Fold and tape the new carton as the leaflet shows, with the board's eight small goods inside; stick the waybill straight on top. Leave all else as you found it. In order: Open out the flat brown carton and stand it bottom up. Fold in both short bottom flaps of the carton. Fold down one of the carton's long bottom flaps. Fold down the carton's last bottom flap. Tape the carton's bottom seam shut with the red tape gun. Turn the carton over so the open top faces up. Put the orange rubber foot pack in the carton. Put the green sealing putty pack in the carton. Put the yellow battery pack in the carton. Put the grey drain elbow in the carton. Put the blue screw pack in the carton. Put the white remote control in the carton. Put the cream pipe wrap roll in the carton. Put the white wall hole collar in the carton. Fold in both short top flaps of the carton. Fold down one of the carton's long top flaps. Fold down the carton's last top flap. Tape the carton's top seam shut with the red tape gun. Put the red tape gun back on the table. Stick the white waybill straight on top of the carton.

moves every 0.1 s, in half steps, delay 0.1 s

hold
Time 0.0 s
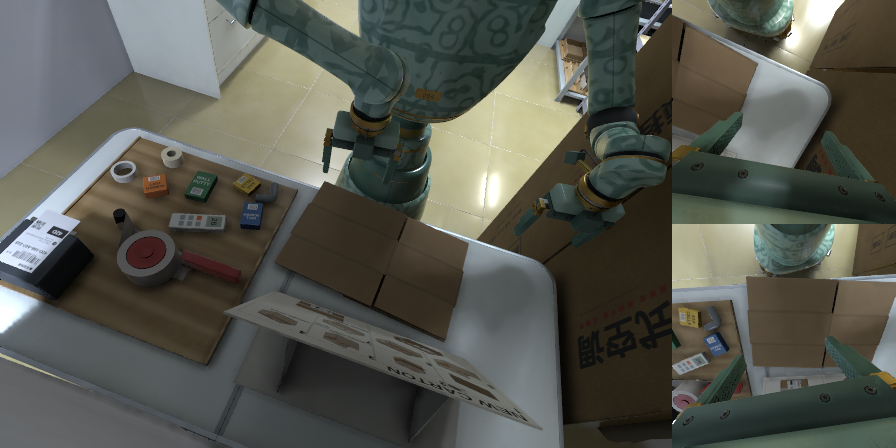C554 R523630373500600500599500485110e459551398 L622637347501600500599499485110e659608403

R500506500 L499504502e530480487
R500520500e500512493 L499520502e571454465
R500538500e500524488 L500538500e585446455
R504500498e500500500 L504502498
hold
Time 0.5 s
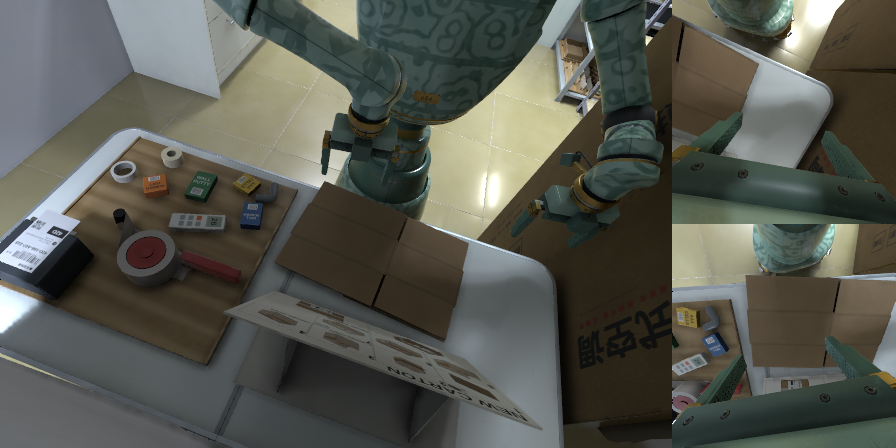C554 R523632373501600500599499485110e459552397 L620639347501600500599499485110e665605401

hold
hold
hold
L503502499500502500500
R506498502500508500500 L477502495499510509500e495498489
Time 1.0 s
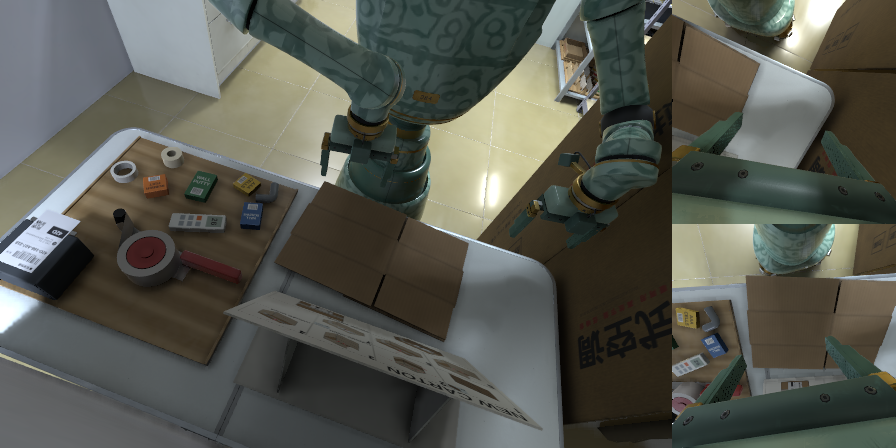C554 R523633373501600500599499485110e459553397 L620639347501600500599499485110e665605401

R507498500500518500500 L449504486496518517494e480504487
R508502496500532500500 L433504478494530520500e459516490
R507506493500546500500 L426508478492538519495
R504504498500560500500 L424504484490542515500
R506502499500570500500 L429502487490544512495
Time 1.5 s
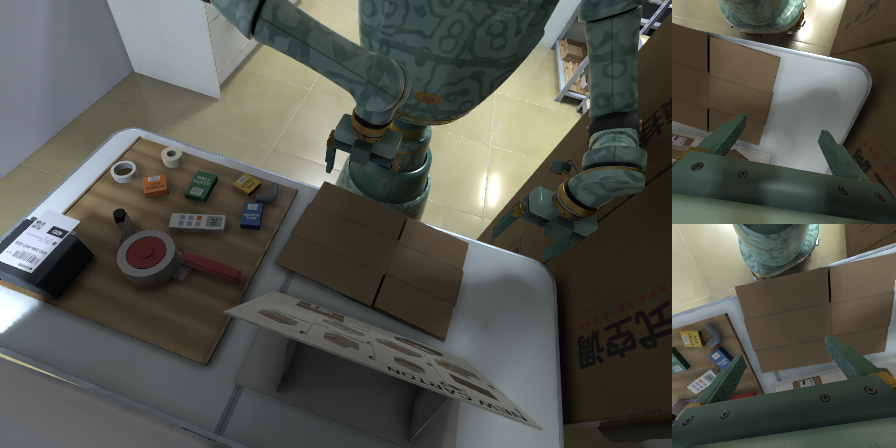C554 R525633373501600500588499453110e459556397 L604641343486599497590512458100e655609398

R508504498500572500500 L437502487489544509500
R509506497500572500500 L444504487489542505496e452512492
R508506498499574502500 L450504489489540502500
R507506497499574502500 L456502490490540501496
R508504498500574500500 L465502491491542499500
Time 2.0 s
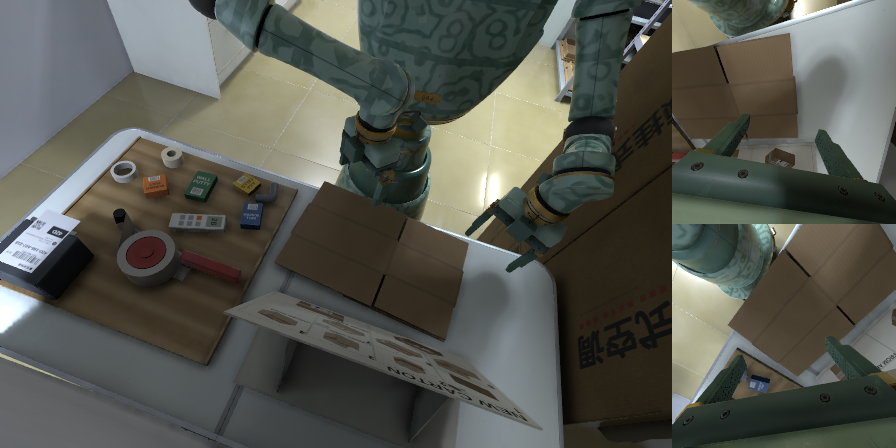C554 R526635372500600500540500408110e461562397 L589642339480598495567510426087e643611395

R509504497498574499500 L468502493491542499496
R508506498498574499500 L473502494491542499500
R507506497500572500500 L477500495489540498496
R508504496500572500500 L481500497489542498500
R509504497500572500500 L485500497491542499496e487500498
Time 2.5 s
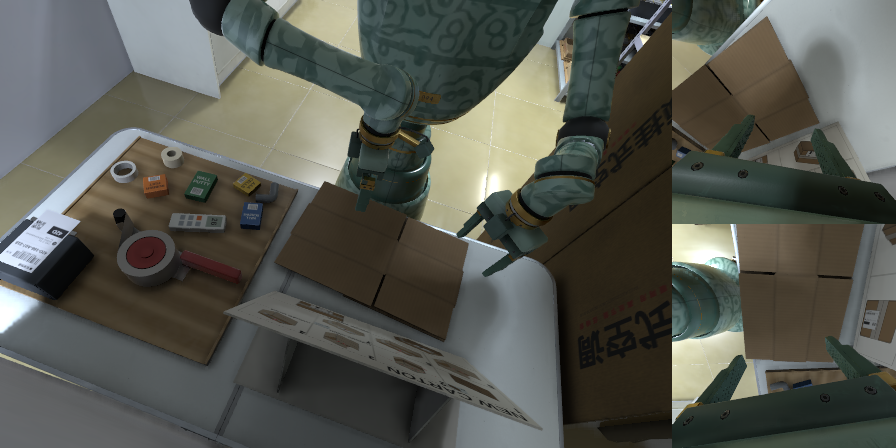C554 R529636371500600500474500403110e462568398 L582643338480598495534502406079e639609392

R508506498500572500500 L488498497490540501500
R508506498500572500500e508532506 L491498499491540499495
R508504498499574502500 L494500501491542499500
R507504497499574502500 L496500499491542499496
R507504497498574499500 L498500499491540499500
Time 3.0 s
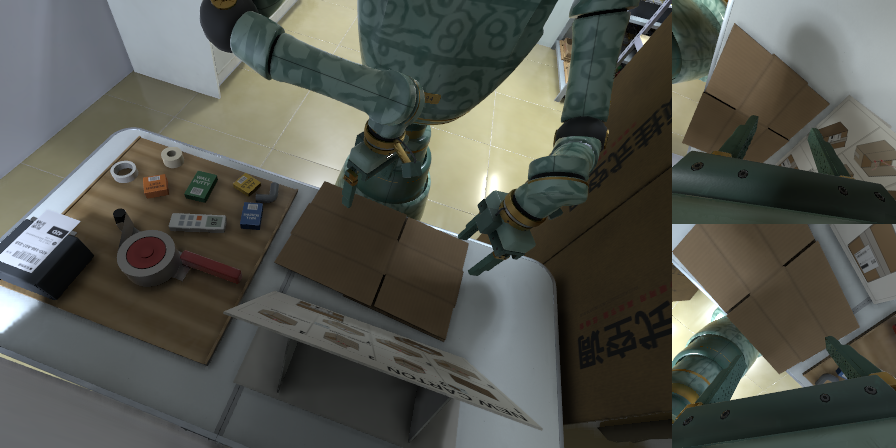C554 R531638370500600500419500441110e464575399 L580643337479598495496494400066e638609391

R508506496498574499500 L500500500489540498496
R508506498500574500500e510514499 L501500503489542498500
R508504498500572500500e509504497 L501498503491540499500
R509504497499572502500e508500496 L500498500493532500500
R507506497500574500500e509500494 L500498500496524499500
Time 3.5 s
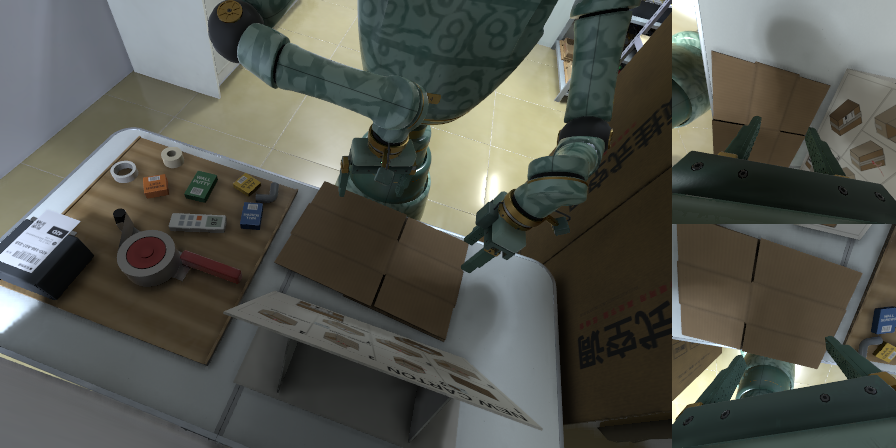C554 R533639369500600500400500504110e467579399 L580642337479598495462487408062e639608391

R507506497500574500500e506498494 L500500500498514499500
R507504497498572499500 L500500500498504499497
R508502498498564499500e506500494 L499498502500500500497
R507502500500554500500 L501498503
R504502498500538500500
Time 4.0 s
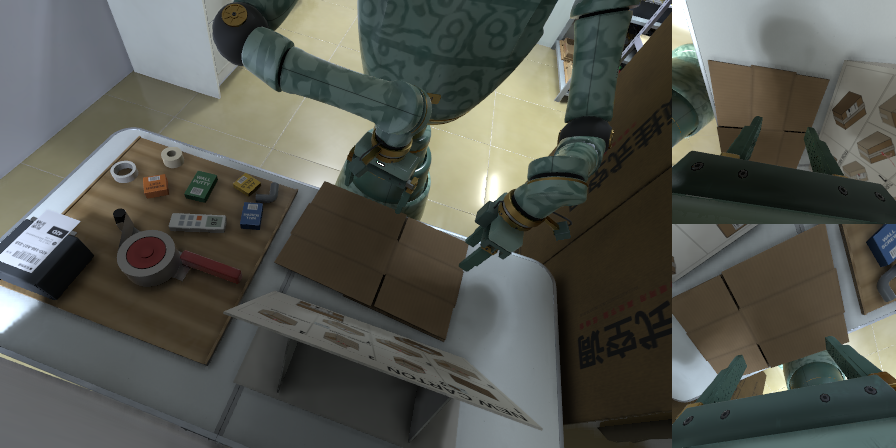C554 R535640368500600500420500561110e468579398 L580643337479598496456487411059e639608391

R503502499500524500500
R500500500
hold
R500500500500500500500
hold
B500499501
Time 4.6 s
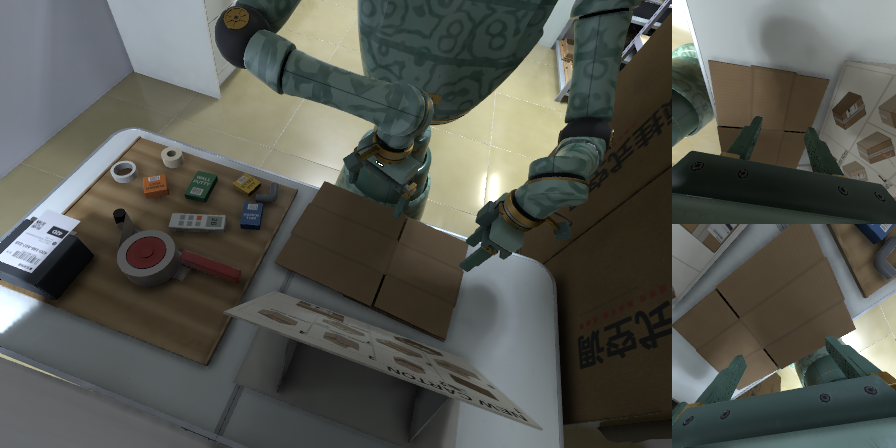C554 R535641368500600500428500569110e469580398 L580643337479598496456487411059e639608391

B501495509
B502488524
B504479542
B505472556
B506467564
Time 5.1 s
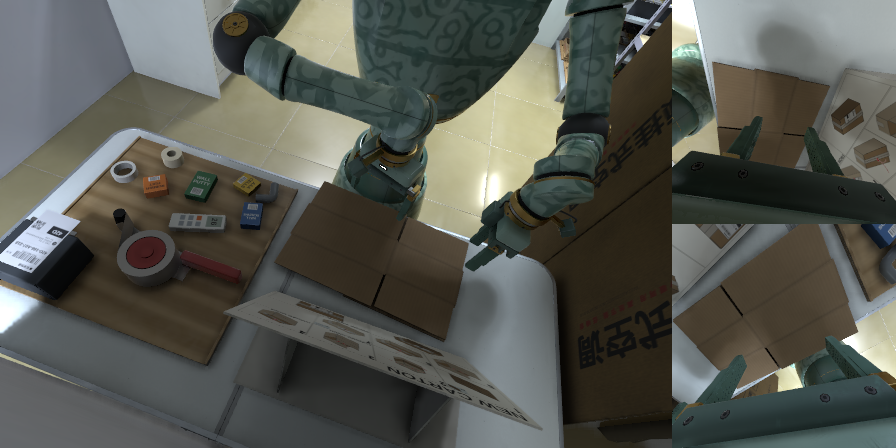C554 R537641365500600500422500562110e468580387 L585643338479598494464487408059e638608398

B507465568
B507467566
B506471559
R502498501 B504476546
B503484531
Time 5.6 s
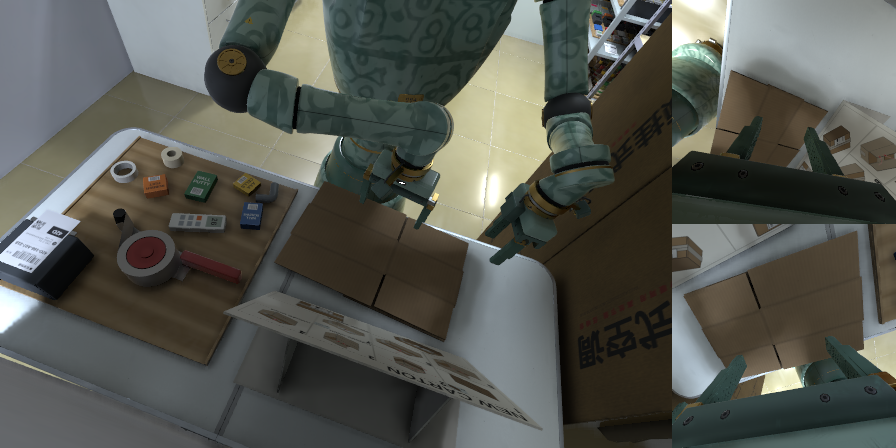C554 R544641358500600500410500543110e471580365 L596643343481598489486487402059e635608413

hold
hold
hold
hold
hold
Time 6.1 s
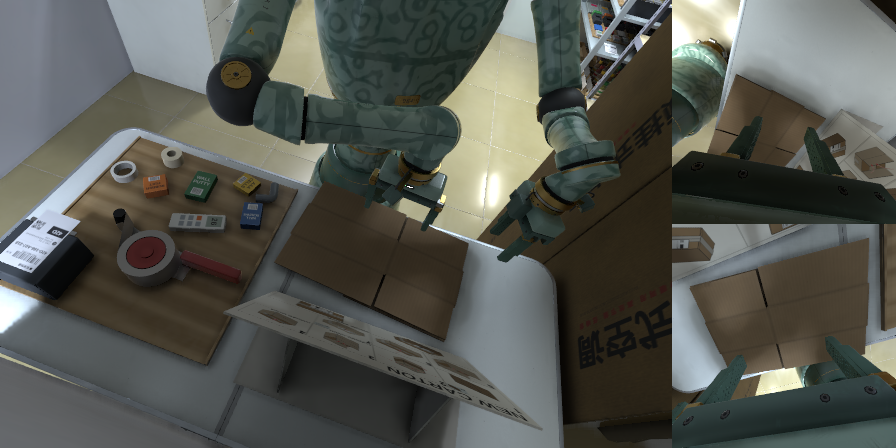C554 R545641358500600500408500539110e472580363 L598643344482598489490487401059e634608415

hold
hold
hold
R499510502e501508496 L499510502e524494492
R500528500e501524491 L499530502e549496484
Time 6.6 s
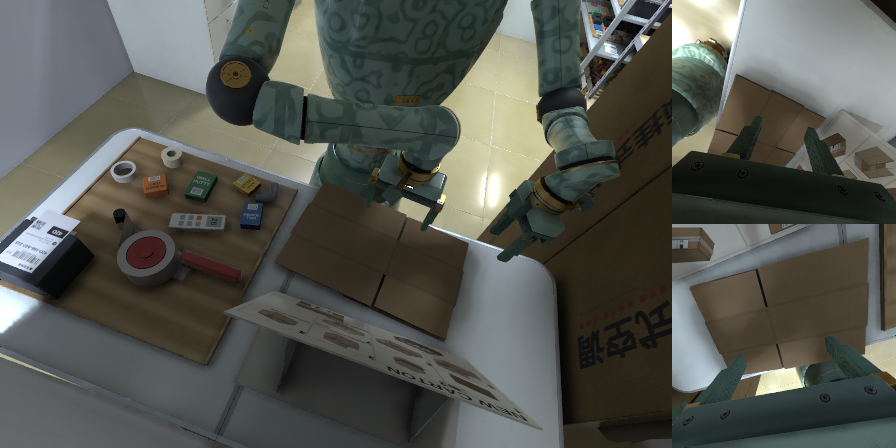C554 R545641358501600500408500540110e472581363 L598643344482598489490486401059e636608414

R500546500e500538488 L502546501e555504481
R501552498e500544488 L501552498502500501500e548510481
R500548500500500500500e500542488 L500548500e542510480
R499538502e500540486 L501538503e539510480
R499524502e498530484 L501522503e538504479
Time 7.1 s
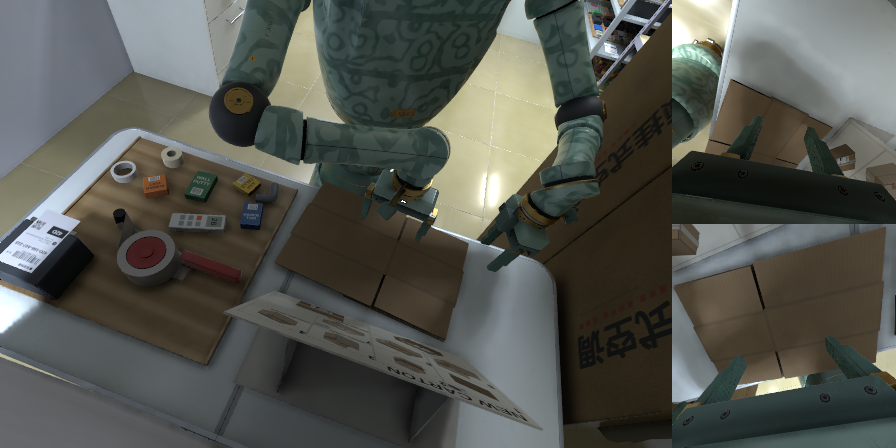C554 R545653358500600500408500539110e472592360 L598655344482598489490487401059e648610409

R500508500 Le525492483
hold
hold
R501500503 L499500502
hold
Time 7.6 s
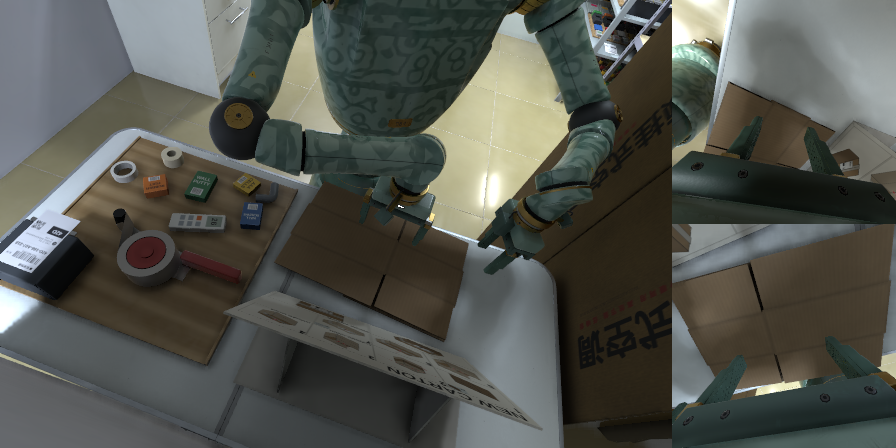C554 R545655358500600500408500539110e472593358 L598657344482598489490487401059e652609407

R500504500
R499512502 L499500502498500499500
R498528503
R497552505500502500500
R497566505e503522509
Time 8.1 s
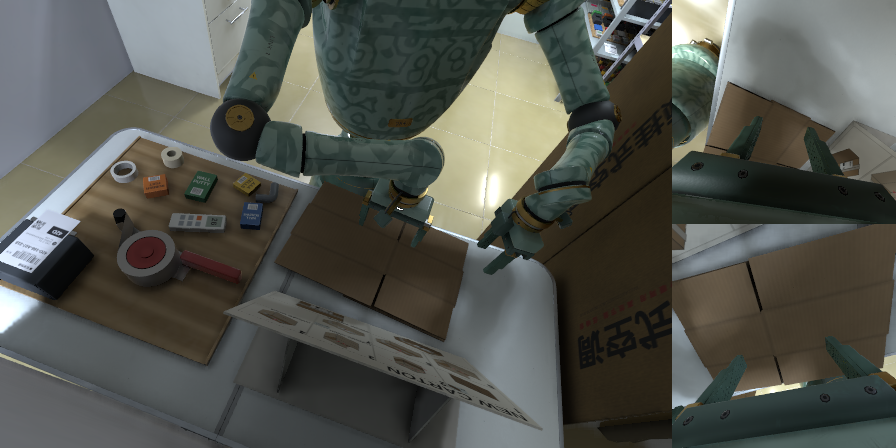C554 R545659358500600500408500540110e472597360 L598657344482598488490486401059e651609407

R497568505e507518507
R499558502
R499544502
R499526502
R500510500
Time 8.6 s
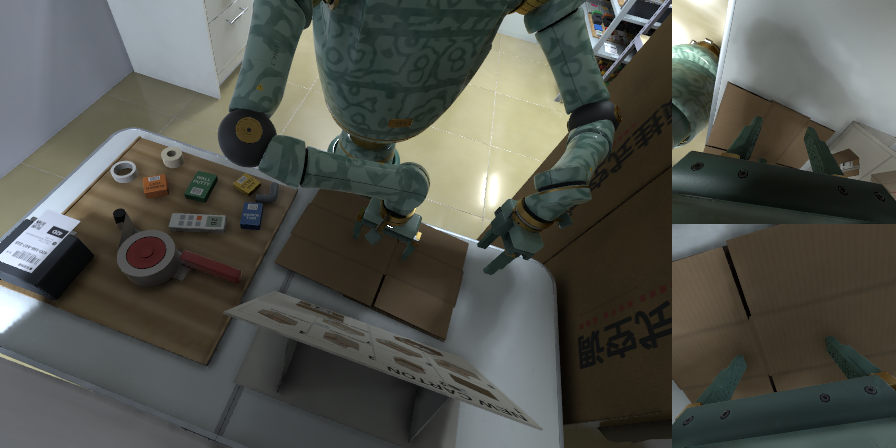C554 R544674358500600501409500540110e473601362 L598657344482598488490486401059e651609407

hold
hold
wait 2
R499500502
R499504502
R500508500
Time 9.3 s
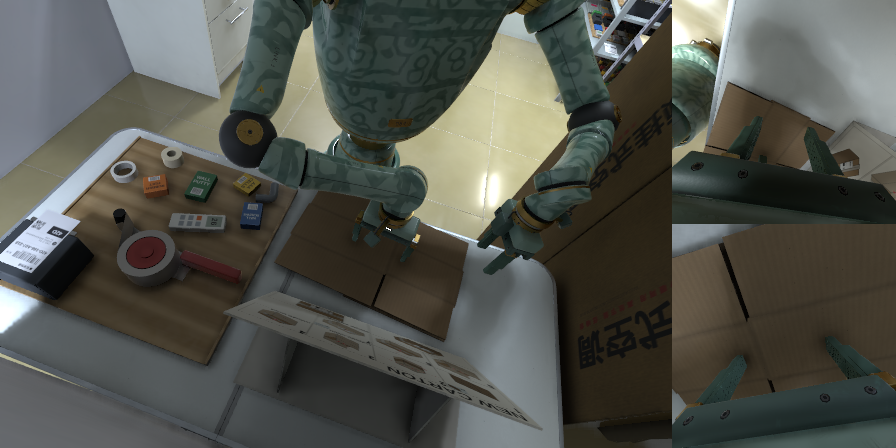C554 R544675358500600500408500540110e473602362 L598657344482598488490486401059e651609407

R500508500
R500508500
R499508502
R501510503
R500500500
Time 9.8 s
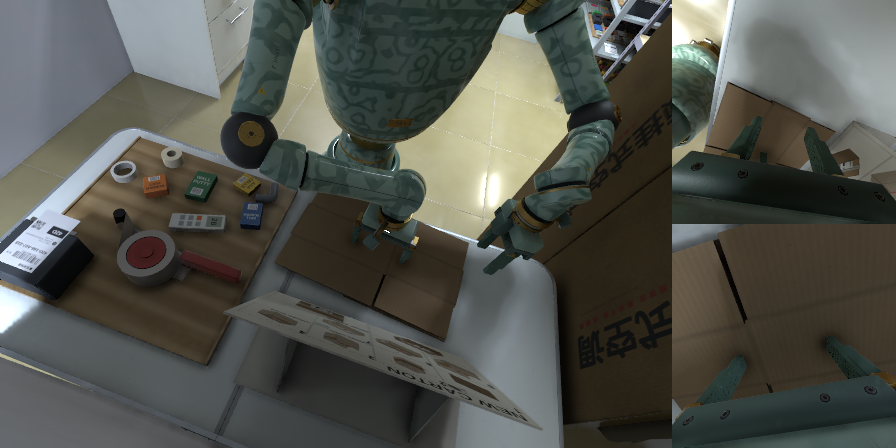C554 R544677358500600500408500540110e474603363 L598657344482598488490486401059e651609407

hold
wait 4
R501500503
hold
R502504504
R508504503498496499500
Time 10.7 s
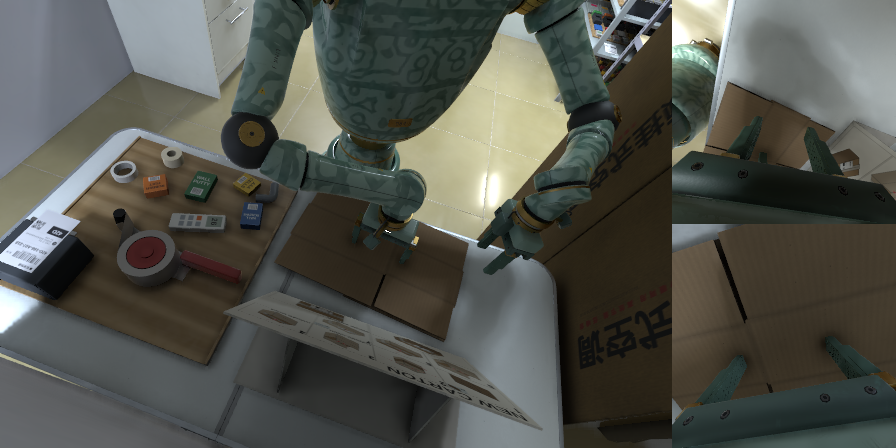C554 R544677358500600500408500540110e474603363 L598657344482598488490486401059e651609407

R517504499498490499500
R530504494500480500500
R543504490498472499500
R549504491498468499500
R546502492498470499500
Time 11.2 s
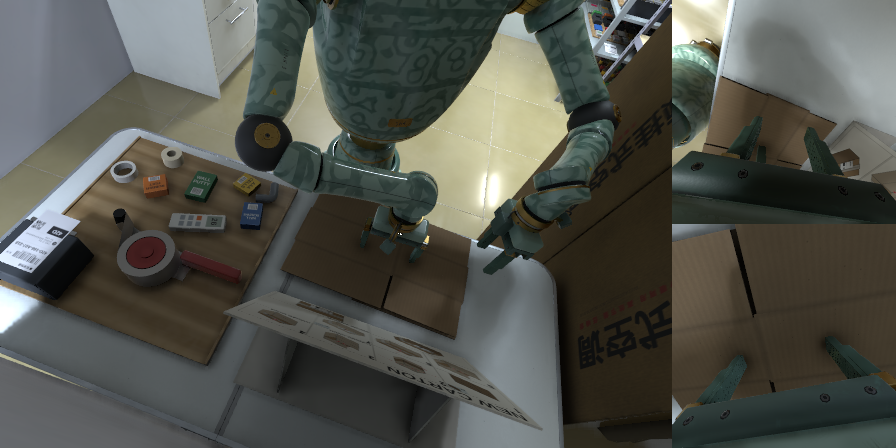C554 R552677357499600500403500522110e482602361 L598657344482598488490486401059e651609407

R536502493498476499500
R525502495498484499500
R513494499
R503480499
R497458501
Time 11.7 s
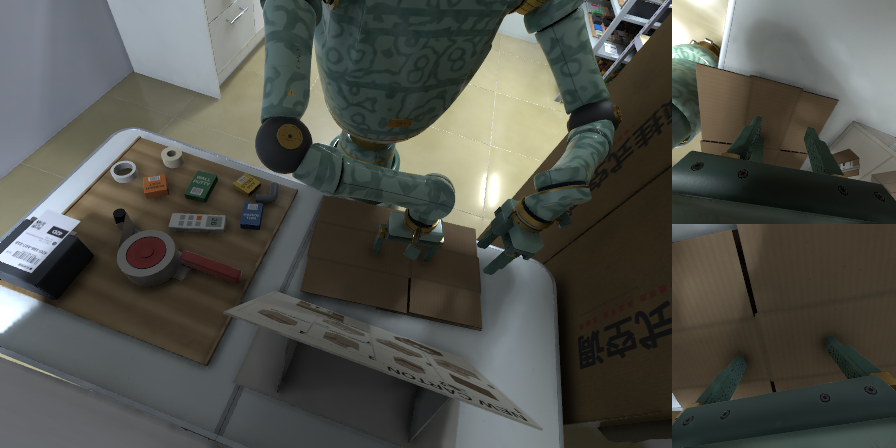C554 R558676356500600499401500510110e488600359 L598657344482598488490487401059e651609407

R489444502499500497494
R463446505500500493500
R434458509500500488491
R406472512500500486500
R387482514499500483491 L502500501
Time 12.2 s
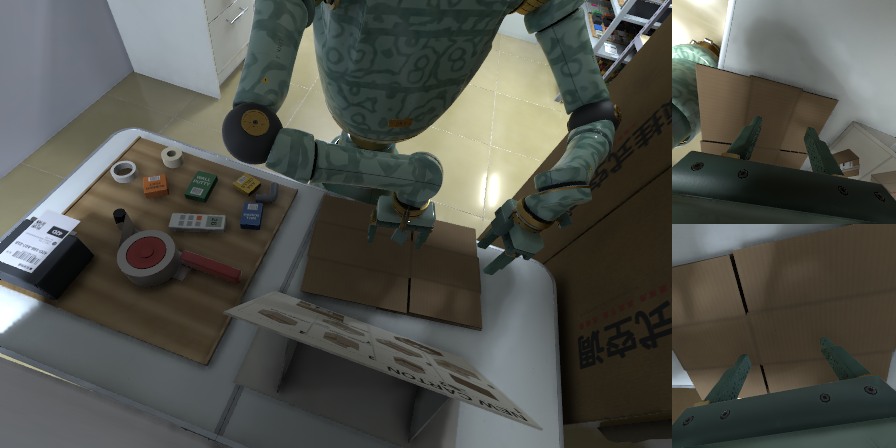C554 R545664357507600498401508510096e469594359 L598657344482598488490486401059e651609407

R382486516499500480500 L517504507504500501500
R385488515499500480495 L534512513509500501500
R400490513499500483500 L556522520514500500500
R417492510499500487500 L571530527516500501500
R442494507498500492500 L563526525513500502500
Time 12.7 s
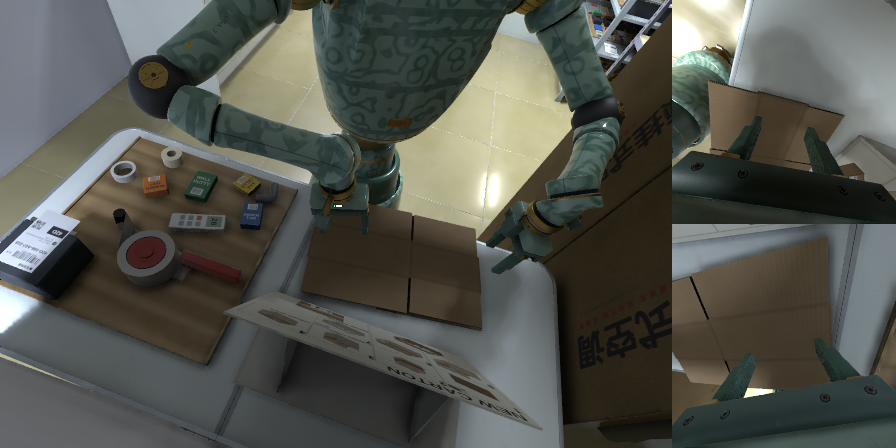C554 R517661360524597497403524510082e436588377 L608661348481598497490495401059e656608411

R465496506501500496500 L546518521510500499500
R484498502 L524510511506500499500
R496498499500500500497 L509504504
R500500500500500500497
hold
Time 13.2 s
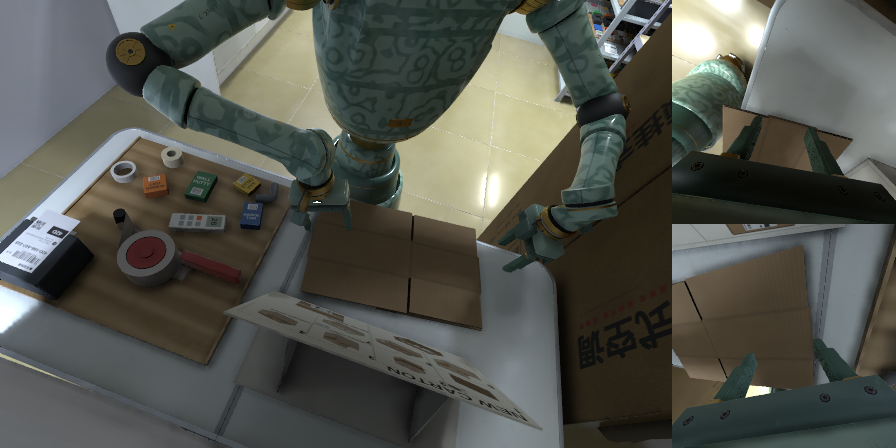C554 R513660361526597497404526510079e431586381 L615664351481598502490500400059e659608413

hold
hold
R498506503500502500500 L496506495500502500500
R497518508500504500500 L493514488500504500500
R495534511500508500500 L488530478500508500500
R494548513500512500500 L484542473500510500500
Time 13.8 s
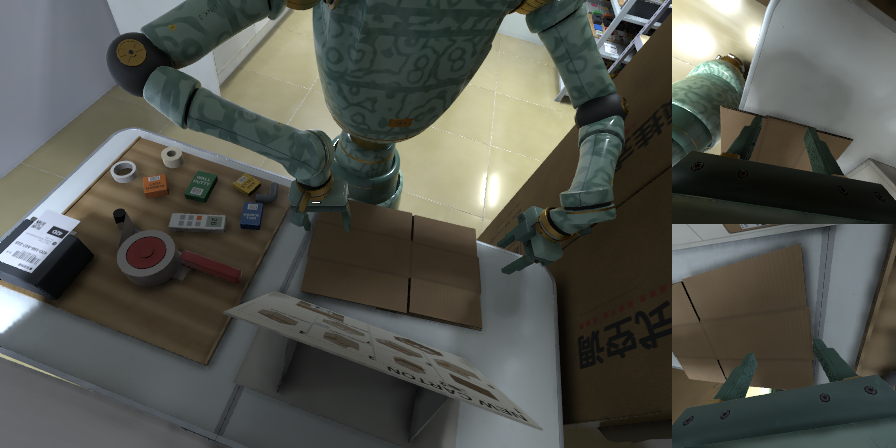C554 R512663362526597497404526512079e431588382 L614666349481598502488500401059e655609411

R498550511 L485548478500508500500
R503546507500504500500e511518498 L488546490498506499500
R503534502 L492536497
R503524499 L496524499
R502512501 L497512501
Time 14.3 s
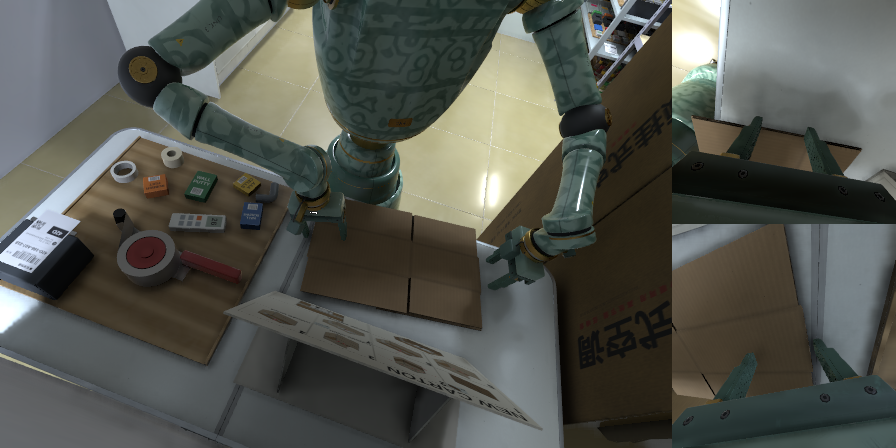C554 R512674363525597496405526517079e433593382 L611677345482598504482500402059e649613409

hold
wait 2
R500500500
L499502502
L499506502
L500508500
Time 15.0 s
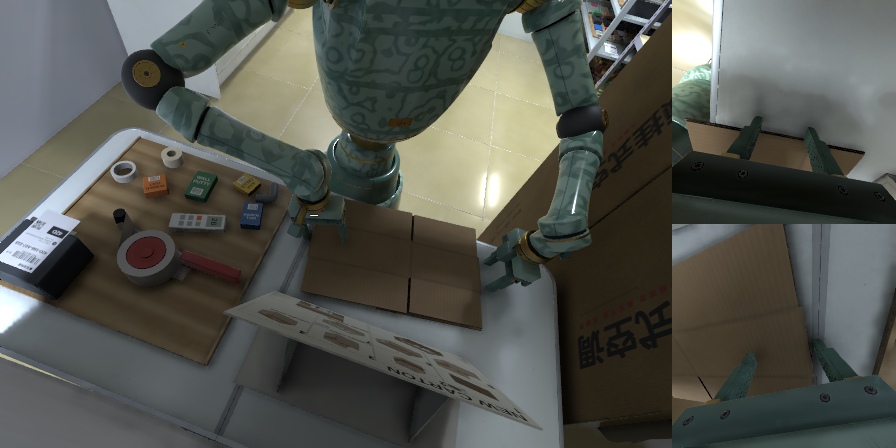C554 R512675363525597495405526517079e434593382 L611678345482598503482500402059e648613409

L500508500
L500508500
L500500500
hold
hold
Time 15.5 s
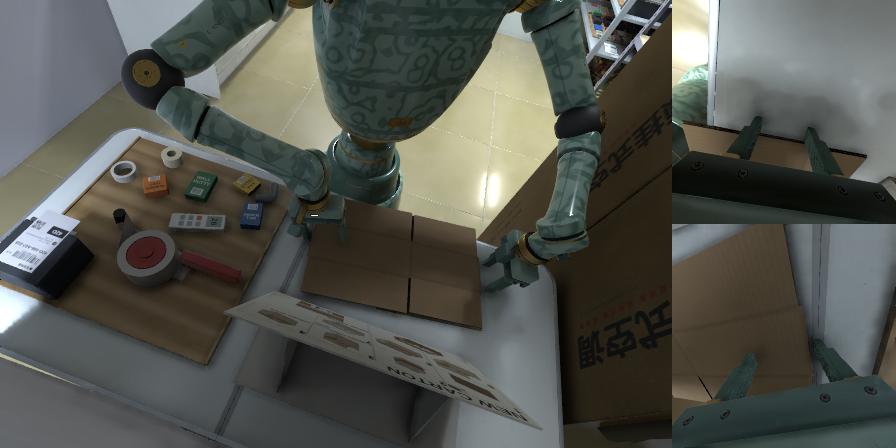C554 R512676363525597495405526517079e434593382 L611680345482598503482500402059e648614409

hold
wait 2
R501500498 L498498503
R504500498 L495498504501500503500
R511498498 L489498502
R516498498 L483500503
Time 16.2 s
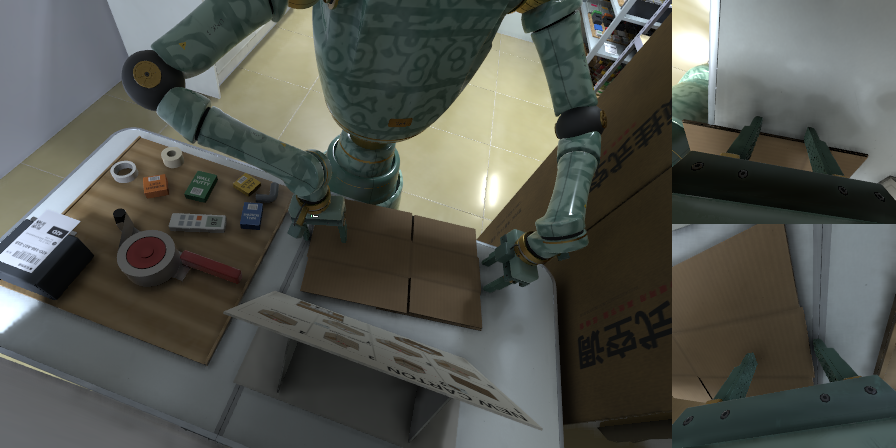C554 R513676363525597495405526517079e434594381 L610679345481598504482500402059e648614409

R517498497 L481500504
R517498497 L482498505
R517496497 L481498504
R518490498
R517482497
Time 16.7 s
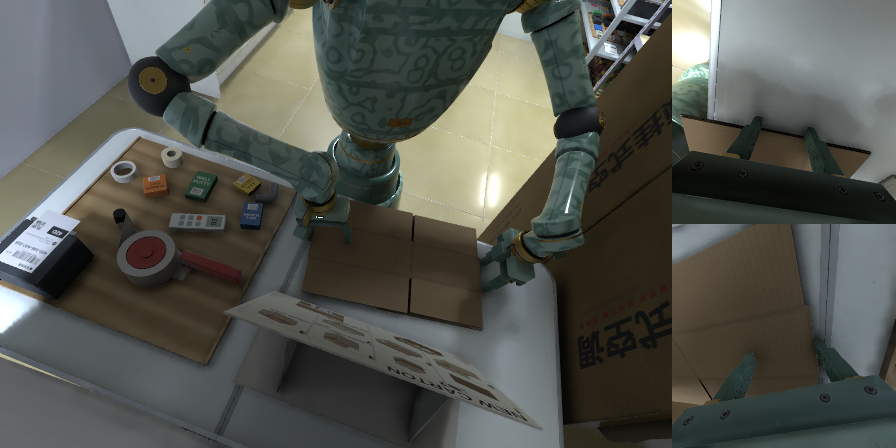C554 R515675363523597496404523518080e436594380 L609679345483598503483500401059e647614409

R516472498
R516464498 L485500505
R516458498 L488498504
R516450498 L486498503
R514442497 L481498504
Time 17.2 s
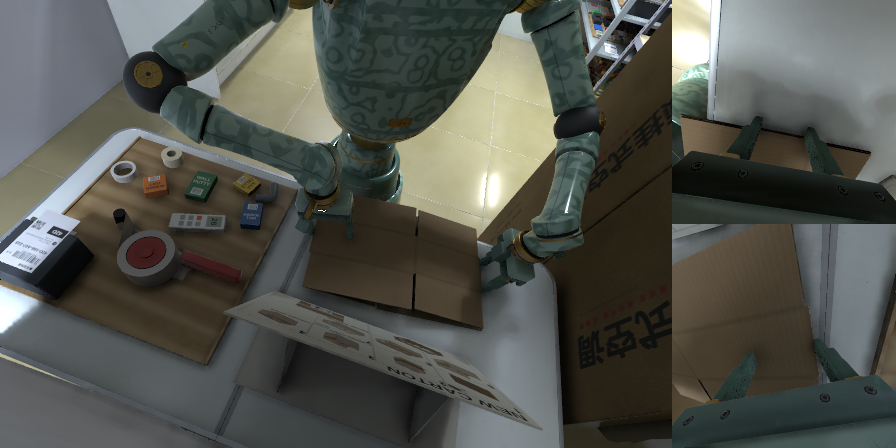C554 R516668363523597496404523517080e435591379 L609679346483598503483500401059e647614409

R511436498 L470498506
R507432497 L460496507501500503500
R503432499499498497500 L446496510
R498438499500498500500 L436496513501500506500
R497442501501498503500e499468490 L425494515503500514500
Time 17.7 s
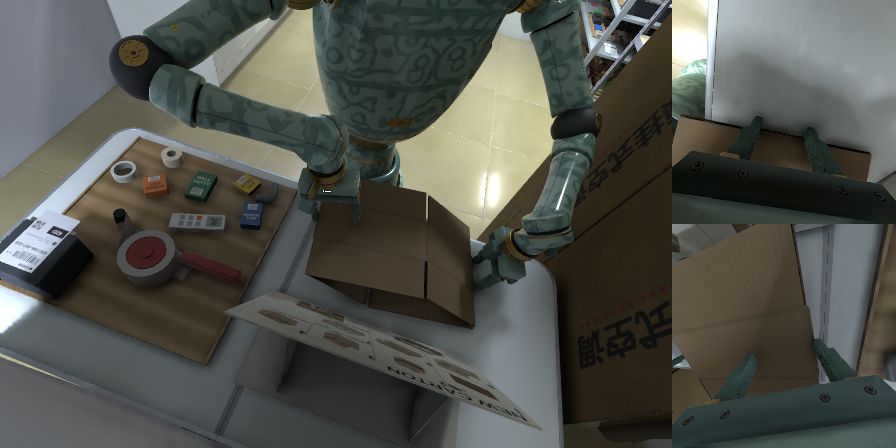C554 R516651362523597496404523517080e433584378 L601679347483598503484500401059e644615408

R497448501501500506500 L418494515503500524500
R498456499501500506500 L412494517507502533500
R501464498501500506500 L411494515508502539500
R506474499501500506500 L412494517507500540500
R513482499500500507500 L418494515506500542500
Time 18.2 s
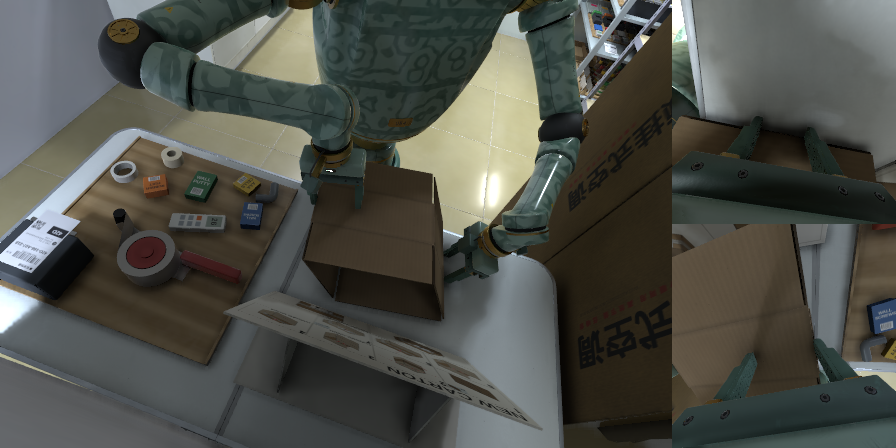C554 R515638362516599498403516517079e435577374 L582679350461592507484500401059e638620409

R521494497500500507500 L426494514507500540500
R529504495500498507500 L437494511508500539500
R536512493502498508500 L454494508506500538500
R540520493503500507500 L473492504506500535500
R546528492503502507500 L508474498504500534500
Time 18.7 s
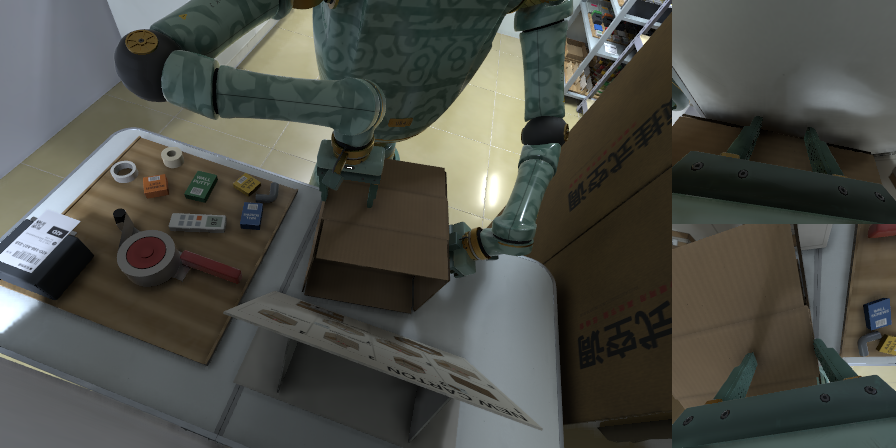C554 R522636361508600498402508516079e446578365 L567678353433574511484500401059e632624411

R552530491 L542458491505500532500
R554534490499500502500 L562454490505500532500
R552538491 L564456487505500532500
R544542491500500500500 L560458489505502529500
R538544494 L554462490505502525500
